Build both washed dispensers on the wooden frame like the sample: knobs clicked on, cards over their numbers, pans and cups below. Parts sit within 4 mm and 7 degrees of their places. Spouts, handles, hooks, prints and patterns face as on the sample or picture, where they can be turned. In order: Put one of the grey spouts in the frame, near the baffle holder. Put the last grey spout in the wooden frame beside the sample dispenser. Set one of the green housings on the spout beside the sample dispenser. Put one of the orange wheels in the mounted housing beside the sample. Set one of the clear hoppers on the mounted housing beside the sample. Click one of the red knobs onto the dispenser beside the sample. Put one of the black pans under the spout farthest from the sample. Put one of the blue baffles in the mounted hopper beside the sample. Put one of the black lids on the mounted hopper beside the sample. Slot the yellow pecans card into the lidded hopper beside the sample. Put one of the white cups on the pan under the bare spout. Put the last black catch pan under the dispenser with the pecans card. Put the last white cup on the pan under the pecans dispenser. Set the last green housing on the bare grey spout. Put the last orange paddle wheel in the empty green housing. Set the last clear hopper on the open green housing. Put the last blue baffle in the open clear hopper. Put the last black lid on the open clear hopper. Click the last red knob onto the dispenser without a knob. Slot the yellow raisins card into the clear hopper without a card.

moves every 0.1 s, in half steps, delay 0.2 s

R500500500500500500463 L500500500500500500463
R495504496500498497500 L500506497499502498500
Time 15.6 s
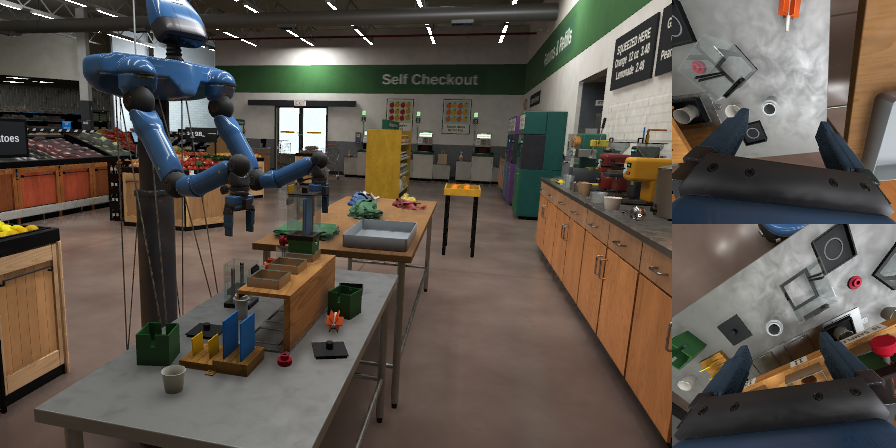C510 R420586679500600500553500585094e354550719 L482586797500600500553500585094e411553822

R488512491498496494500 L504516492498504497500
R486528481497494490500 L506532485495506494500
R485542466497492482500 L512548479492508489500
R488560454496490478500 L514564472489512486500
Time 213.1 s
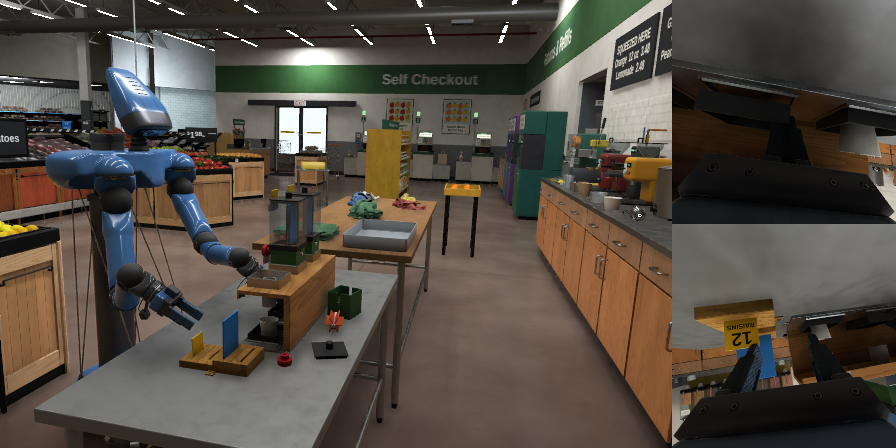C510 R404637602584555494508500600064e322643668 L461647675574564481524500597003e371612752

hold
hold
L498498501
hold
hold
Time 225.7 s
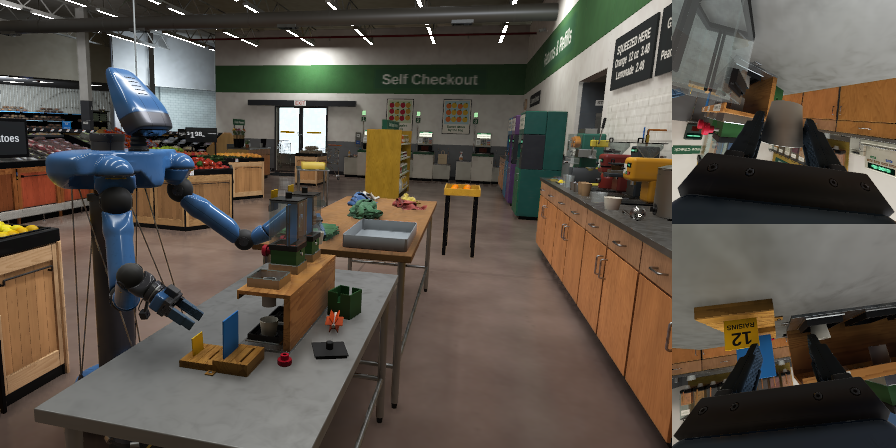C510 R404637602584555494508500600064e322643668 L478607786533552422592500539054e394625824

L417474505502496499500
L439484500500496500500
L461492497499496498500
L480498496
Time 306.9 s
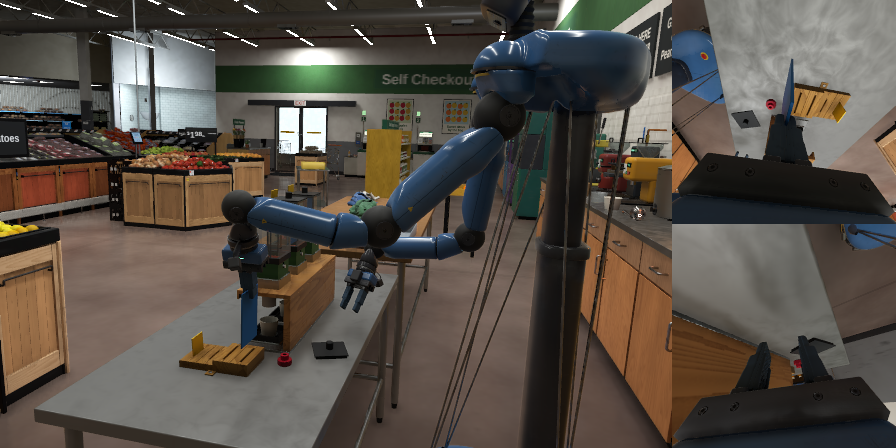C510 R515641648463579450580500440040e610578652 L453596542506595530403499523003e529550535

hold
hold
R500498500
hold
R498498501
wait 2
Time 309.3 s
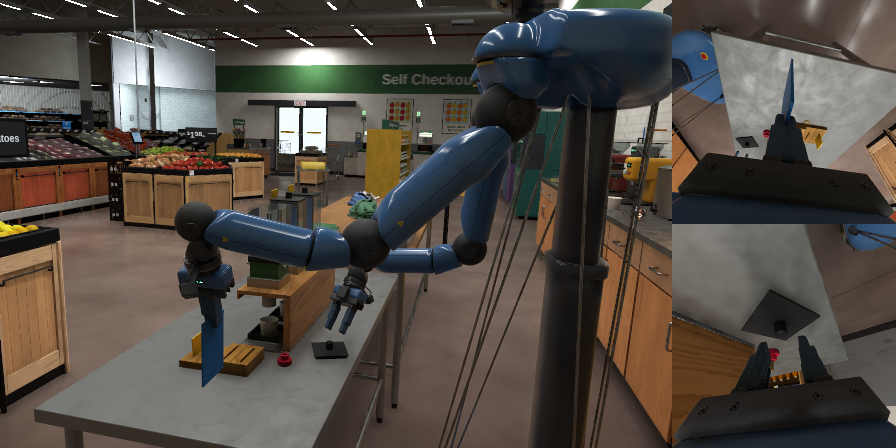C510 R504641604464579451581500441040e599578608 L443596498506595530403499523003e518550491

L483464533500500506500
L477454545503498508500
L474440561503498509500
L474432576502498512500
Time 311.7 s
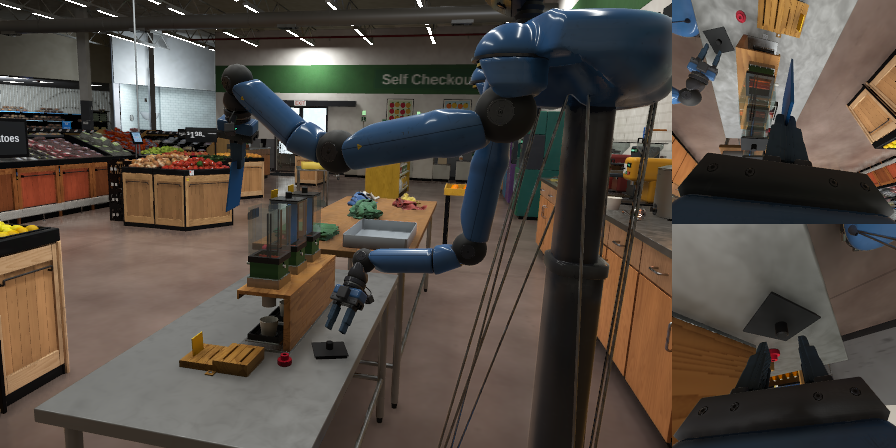C510 R504642604464579450581500441040e599578608 L438520597494592538403487518003e504505542

L555478585492504490500
L560488581493506492500
L559504569493506492500
L551516553493506492500
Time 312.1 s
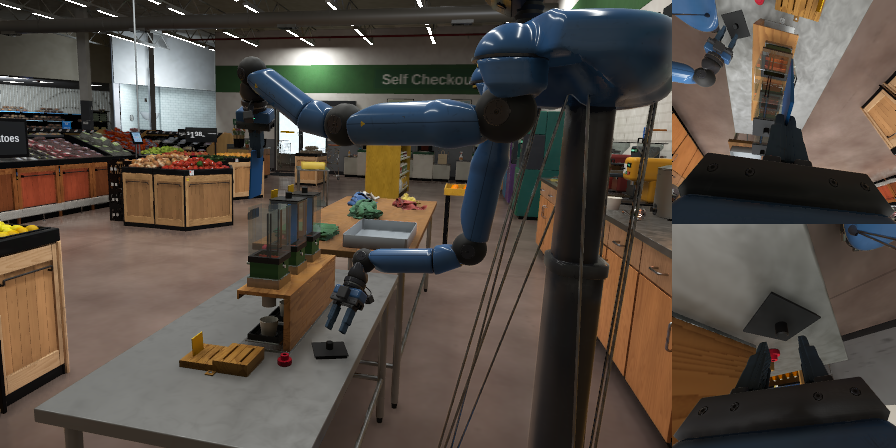C510 R504642604464579450581500441040e599578608 L450516616503594533402495521003e509491553

L533522531
L518526515497502499500
L506518504
hold
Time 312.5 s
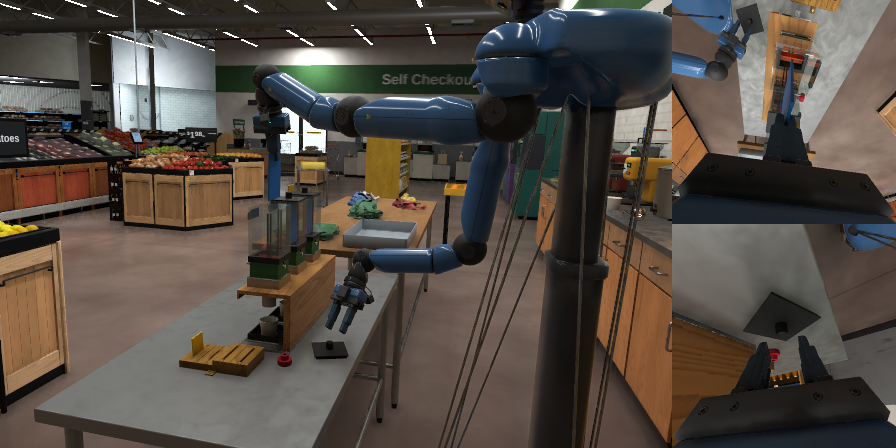C510 R504642604464579450581500441040e600578608 L458521624507595529403500524003e512490558

hold
hold
hold
hold
hold
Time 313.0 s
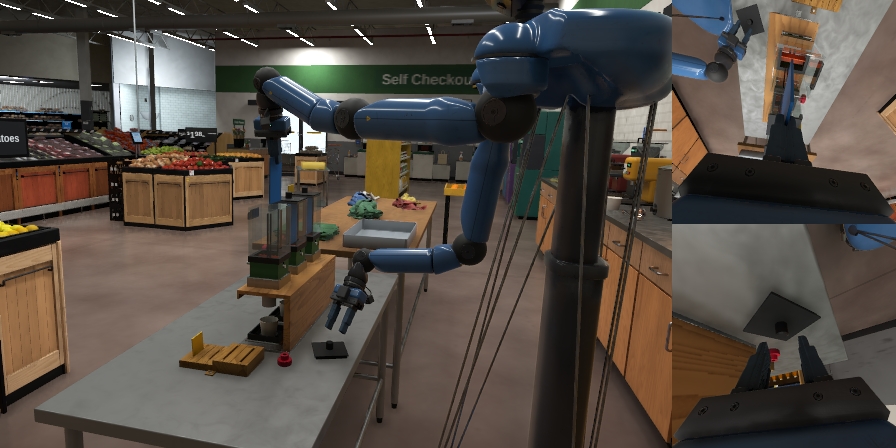C510 R504642604464579450581500441040e599578608 L458521624507595529403500524003e513490558

hold
hold
L503498497
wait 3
L499502498
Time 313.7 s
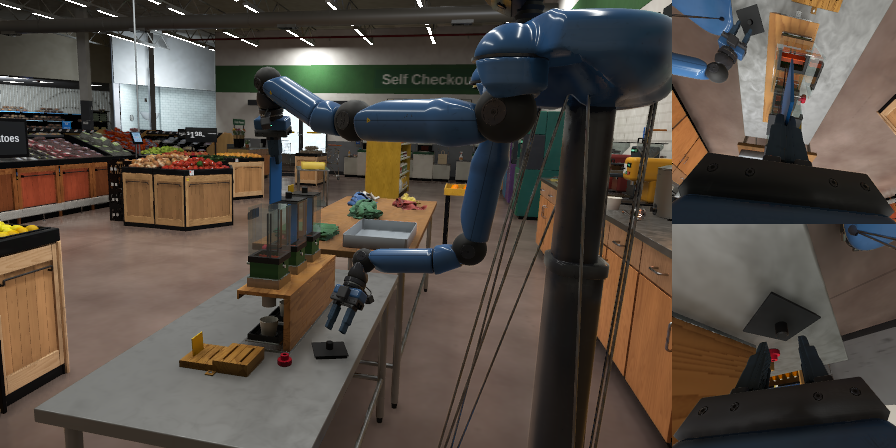C510 R504642604464579450581500441040e599578608 L458521624507595529403500524003e513491558

L498506494
L499508492
L500508494
L501508496499498498500
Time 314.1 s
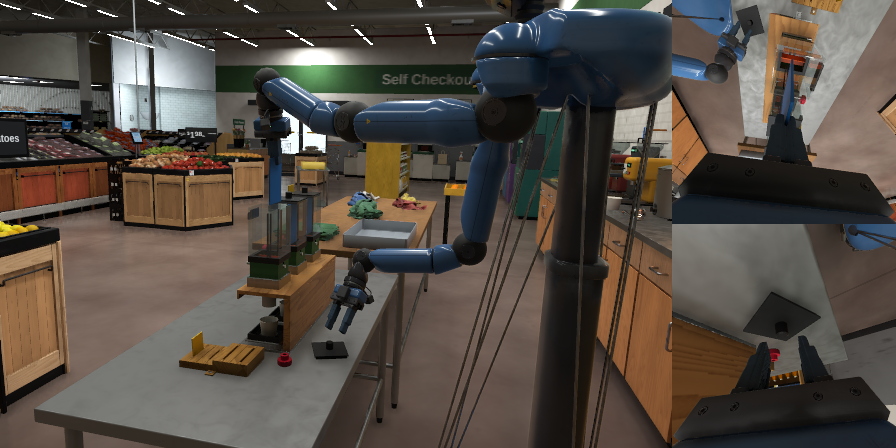C510 R504642604464579450581500441040e599578608 L458522623507595529403500524003e512492558

L499508498
L499510498500500500500
L501510497
L502510499
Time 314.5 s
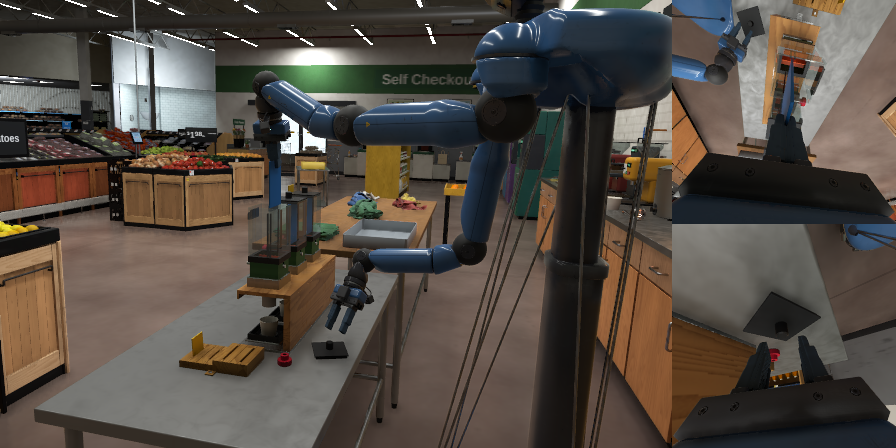C510 R504642604464579450581500441040e599578608 L458524622508595529403501524003e512494558

L500510500
L500510500
L502510499
L502510499
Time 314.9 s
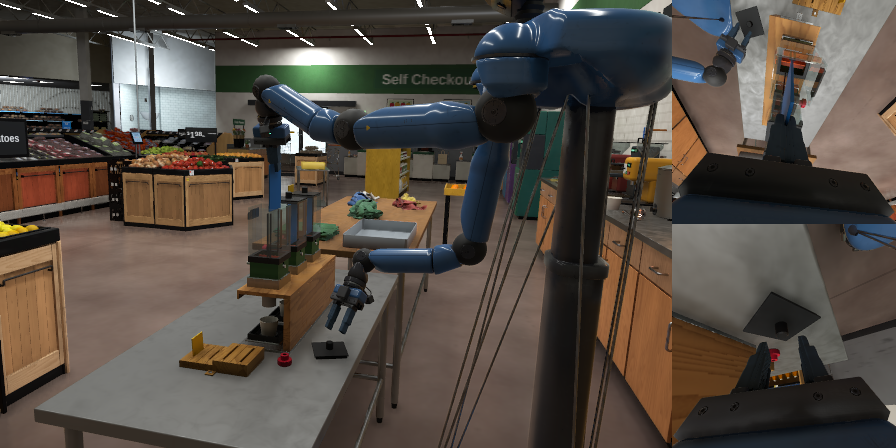C510 R504642604464579450581500441040e599578608 L458527622508595529403501524003e512497557

L502510499
L502510499
L500510500
L500508500
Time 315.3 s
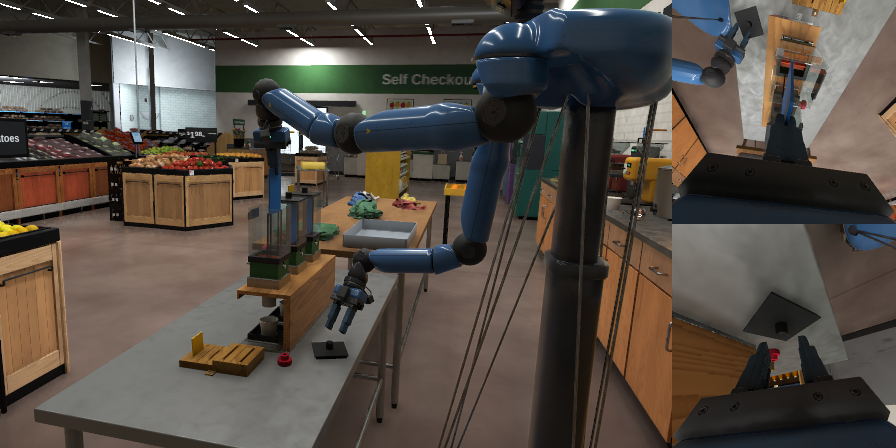C510 R504642604464579450581500441040e599578608 L458529622507595529403500524003e513498557

L502504499
hold
hold
L500512500
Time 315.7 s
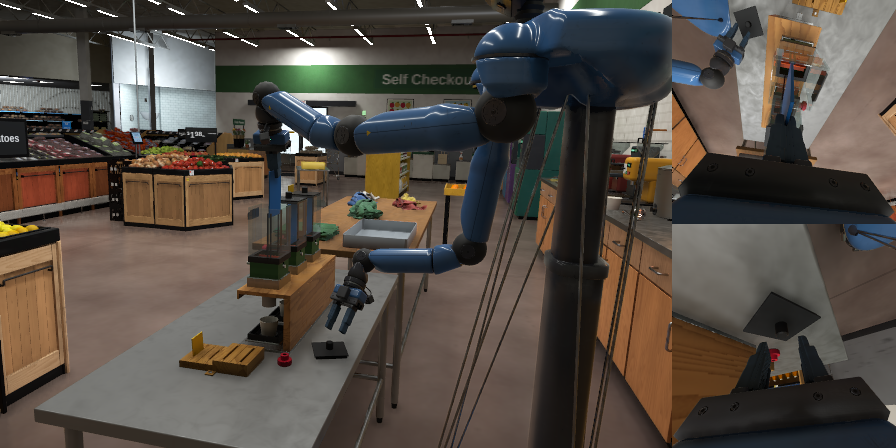C510 R504642604464579450581500441040e599578608 L458531622507595529403500524003e513500557

L500526500
L501542497
L501552497
L499558498
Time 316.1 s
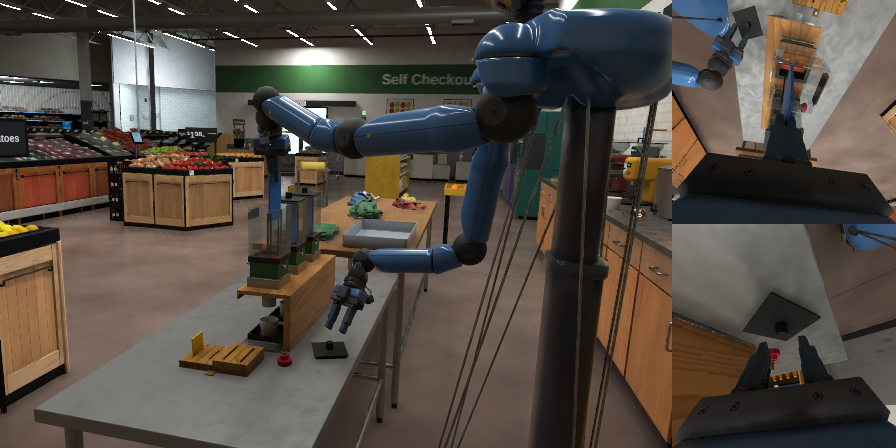C510 R504642604464579450581500441040e599578608 L458535622508595529403500524003e513501557

L500558500
L502558499
L502556499
L502550499
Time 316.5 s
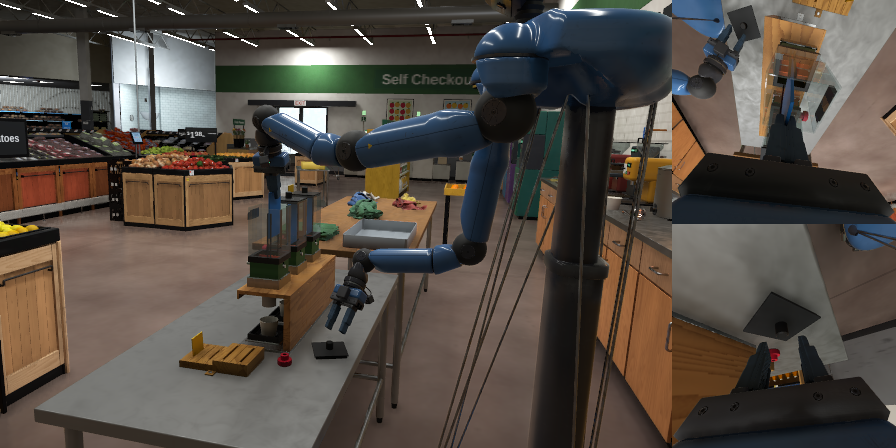C510 R504642604464579450581500441040e599578608 L458550622508595529403500524003e514510556

L502542499
L500530500
L500518500500500500513
L501508497
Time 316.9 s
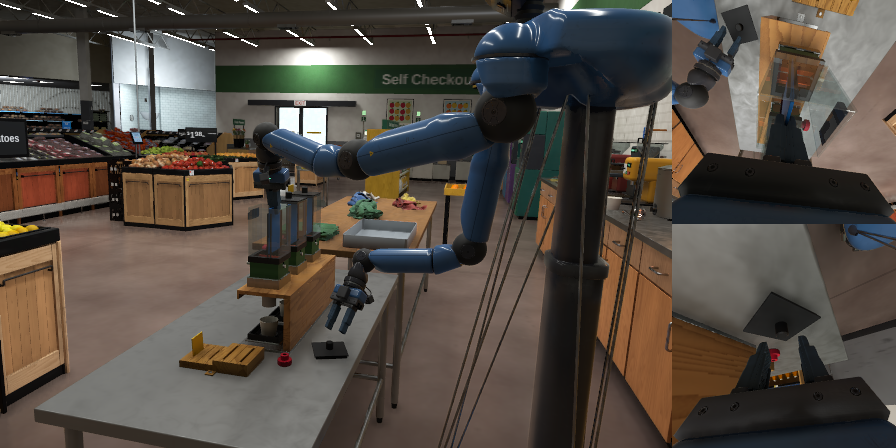C510 R504642604464579450581500441040e599578608 L458559622508595529403500524003e515514555

hold
hold
hold
hold
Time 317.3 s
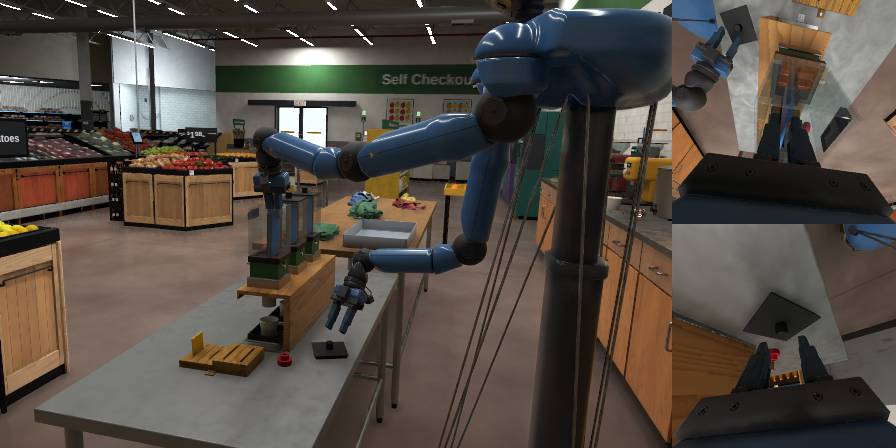C510 R504642604464579450581500441040e599578608 L458560622508595529403500524016e515515555

R497512497
R491526492
R486536484500502500500
R484538478
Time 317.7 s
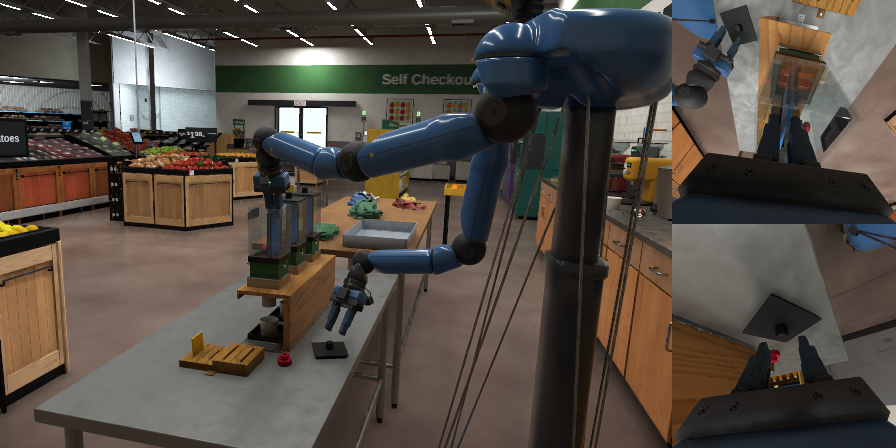C510 R504644604464579450581500441040e599578608 L458560622508595529403500524016e515515555

R486530482
R490520489
R496510493
hold
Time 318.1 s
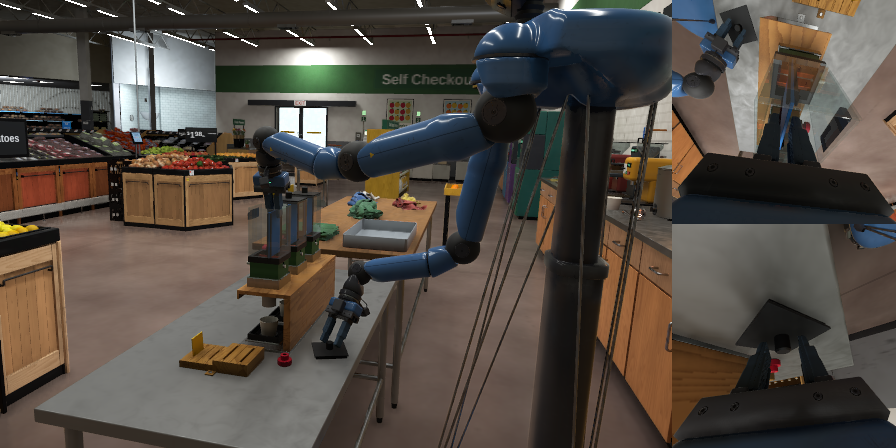C510 R501651600463579450580500440040e595577609 L458560622508595529403500524016e515515555

hold
R500498500502500499460
hold
R500500500500500500500
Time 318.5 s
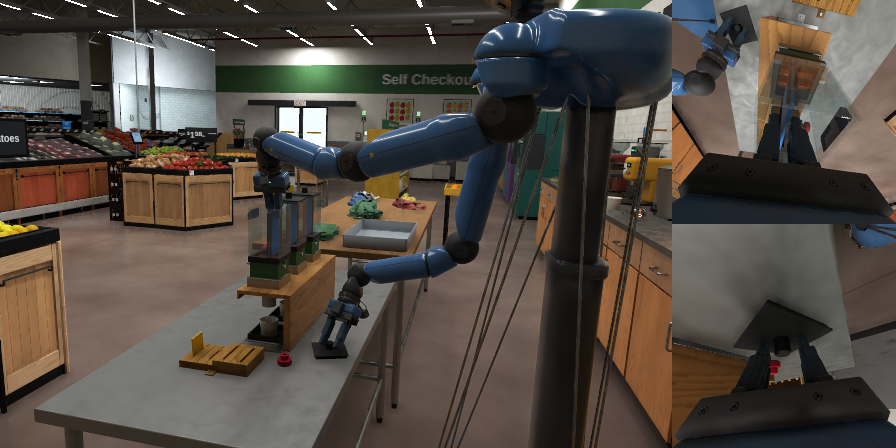C510 R500652599463579451580500440040e594577609 L458560622508595529403500524016e515515555

hold
hold
hold
hold
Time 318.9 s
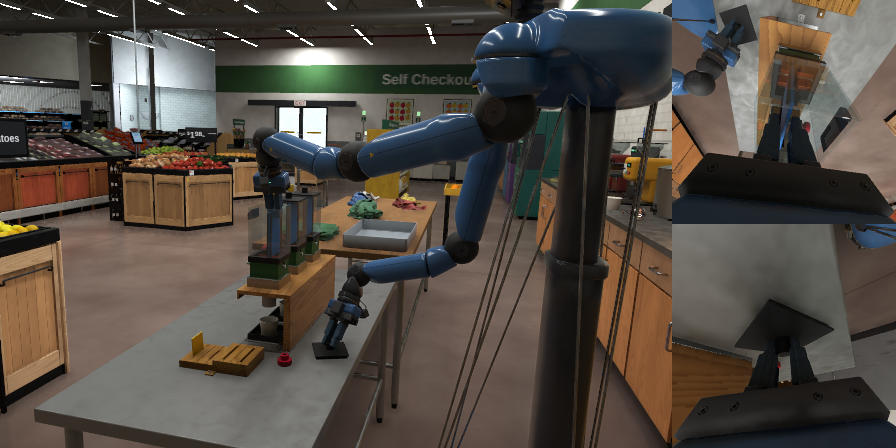C510 R500652599463579451580500440020e594577609 L458560622508595529403500524016e515515555

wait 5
R500484500 L499484496
R501466502 L497468491
R504442505 L497450484
R506422511501500502500 L495436478
R512408517503502503500 L485422473503498503500
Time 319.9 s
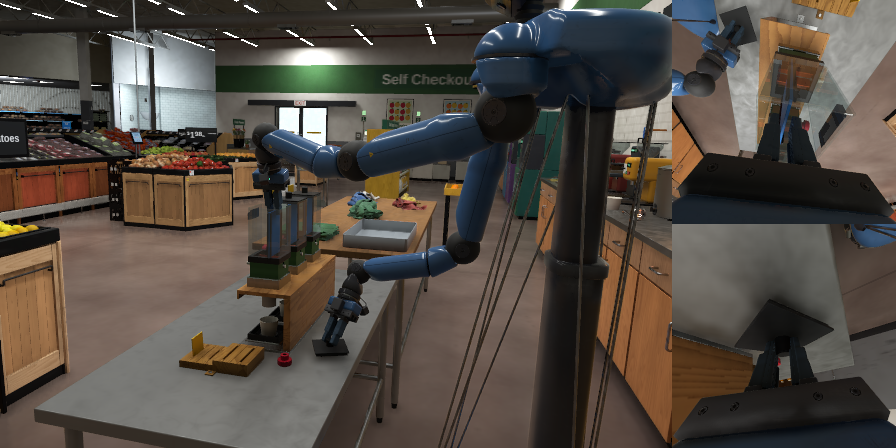C510 R500648599463579451580500440020e595577609 L457557621507595529403500524016e515514555

R516400524503504503500 L474414466506498506500
R520400527505506503500 L463412459509496510500
R521400527505508503500 L455416458513494513500
R523400524505510503500 L456426462513494513500
